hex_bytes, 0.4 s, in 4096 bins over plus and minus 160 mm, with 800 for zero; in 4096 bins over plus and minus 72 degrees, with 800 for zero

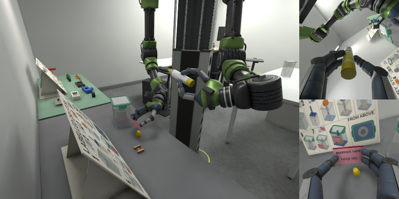R -57 371 612, -68 39 -62, -60 18 78, 54, tips 0 -35 146, 12 37 146, -12 37 147. L 115 146 525, -59 -21 78, -61 75 -26, 16, tips 0 17 144, 12 -17 146, -12 -15 145. Base. Camera 457, 0 39 92, 100 1 0

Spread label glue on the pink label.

708ACA56B6F396A7AA99B8008008008008008008008008007FF7FC7FD800800800FDF800800800800800800800800800800800800
